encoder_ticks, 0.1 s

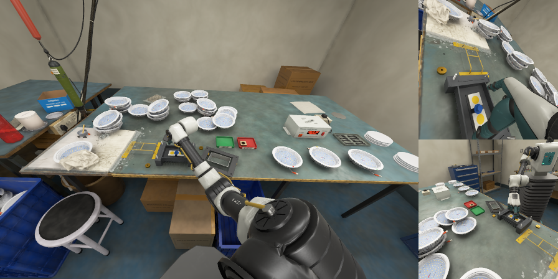R joints 35 18 87 19 -80 -1, 602 -350 85, 0 0 -100, 100 0 0, 96, tips 15 -12 123, 24 101 126, 6 107 125, -10 40 66, -22 39 59. Torso joints 296. Base. Head -45 38. Camera 90 -65 643, 51 -56 -66, -70 -71 5
2443,2257,3036,2259,1134,2036,96,15,-12,123,24,101,126,6,107,125,-10,40,66,-22,39,59,296,0,0,2048,1537,2479

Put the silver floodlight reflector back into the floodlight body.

2416,2301,3104,2299,1098,2060,85,15,0,125,24,92,126,6,95,125,-10,40,65,-21,39,59,296,0,0,2048,1537,2479
